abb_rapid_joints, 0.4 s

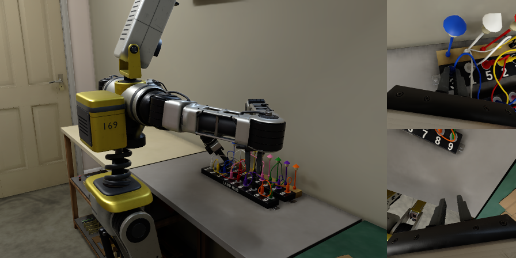R joints 80 68 -83 124 86 -90 20, 354 -264 196, 0 0 -100, 58 -81 0, 25. L joints 84 34 -123 81 53 -25 57, 584 174 45, 54 -21 -81, -36 -93 0, 11. Torso joints 473. Base. Camera -414 -1078 643, 53 81 -27, 84 -55 -1
T_ROB_R: MoveAbsJ [80.1,68.1,-83.3,124.3,85.8,-90.2,20.3], vmax, fine, tool0;
T_ROB_R: g_MoveTo 25.1;
T_ROB_L: MoveAbsJ [83.6,34.4,-122.7,80.9,53.1,-25.4,56.7], vmax, fine, tool0;
T_ROB_L: g_MoveTo 10.6;
Set_torso [472.5];
Set_base [0.0,0.0,0.0];

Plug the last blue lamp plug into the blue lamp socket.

T_ROB_R: MoveAbsJ [79.9,68.0,-83.5,124.2,85.5,-90.0,20.2], vmax, fine, tool0;
T_ROB_L: MoveAbsJ [83.8,34.3,-123.0,81.0,53.2,-25.6,56.8], vmax, fine, tool0;
T_ROB_L: g_MoveTo 24.6;
Set_torso [474.5];
